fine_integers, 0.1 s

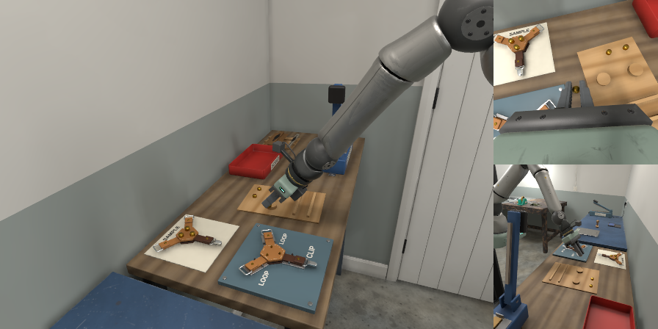R 667 -60 73, 64 -9 -76, -14 -99 0, 14. Base. Camera 409 617 516, 39 -82 -41, -91 -41 -5
66660,-5997,7282,28991,-2065,10584,1359,0,0,0

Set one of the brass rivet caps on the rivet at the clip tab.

64296,-1803,7284,28924,-2287,10565,13,-17,4,1
